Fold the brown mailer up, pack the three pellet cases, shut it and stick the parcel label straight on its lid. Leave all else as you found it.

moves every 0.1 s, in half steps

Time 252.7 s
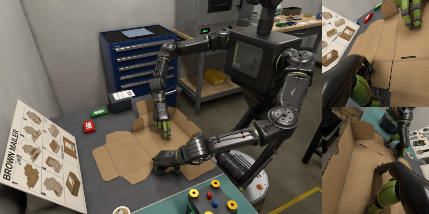C535 R499673448500600495519496402096t515483620i524606624m506606626r490540566l479539559e506609545 L500677390491599504590510457025t516481606i516426608m506457574r490460566l479461560e596617389

L496500511
Rm499496501 L498498509503500504500t505498499
L499494506506500507500
L501490506506500511500
L502486508507500515500t504498499
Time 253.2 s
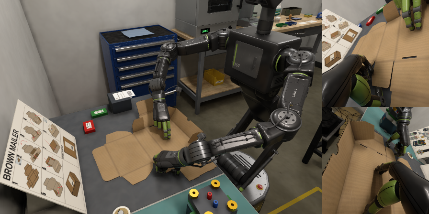C535 R499674448500600496519496402096t515483620i524606624m507606625r490540566l479539559e506609545 L500676389485599507589517458024t518480606i516426608m506457574r490460566l479461560e598618388

L502482510510500518500
L500478510511500522500
L499476513512500526500
L499476515514500526500
L497474515513500524500t502499500
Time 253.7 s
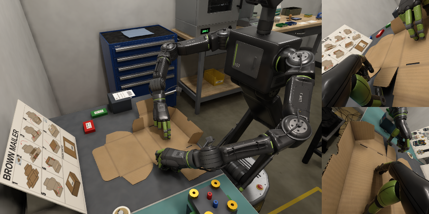C535 R499674448500600496519496402096t515483620i524606624m506606625r490540566l479539559e506609545 L500671390465592517583539461024t519480606i516426608m506457574r490460566l479461560e607624386

Rm499496502 L495474517510500520500
L495484515507500513500
hold
L496500511t502500501
Lt501500501
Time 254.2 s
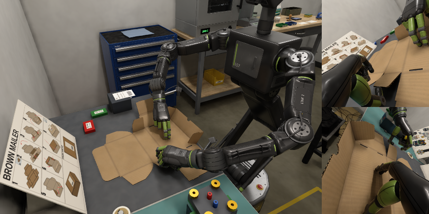C535 R499674448500600496519496402096t515483620i524606624m506606625r490540566l479539559e506609545 L499668391458588520580547463024t519480606i516426608m506457574r490460566l479461560e609627386

hold
Lt501500501
hold
L498498509
hold
L497498507
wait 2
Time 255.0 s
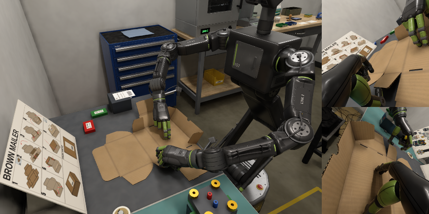C535 R499674448500600496519496402096t515483620i524606624m506606625r490540566l479539559e506609545 L499667391458588520580547462025t518481607i516426608m506457574r490460566l479461560e609627386

hold
Lt501499500
L496492511500500502500
L492482518501500506500
L485478526501502504500
L479482535497504495500t502499500e479476498
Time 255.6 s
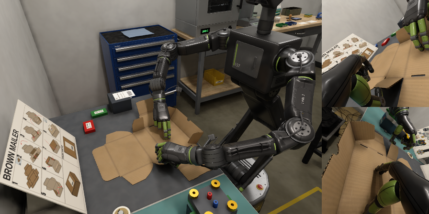C535 R499674448500600496519496402096t514483620i524606624m506606625r490540566l479539559e506609545 L498664393457588521579548462025t518481606i516426608m506457574r490460566l479461560e609627386

L473490545489506486500
L468494541478508484500t499500500
L472494541472512483500
L475494544472514485500t497500500
L475496548473512489500
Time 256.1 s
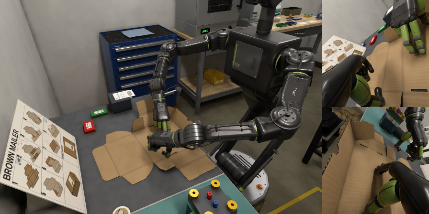C535 R499674448500600496519496402096t515484620i524606624m506607625r490540566l479539559e506609545 L490664405471596505580527446025t517480606i516426608m506457574r490460566l479461560e598617388

L475502548475512497500
L477510548480514500500
L480520543485514499500
L483530536491512498500
L486538532495508497500e471510527
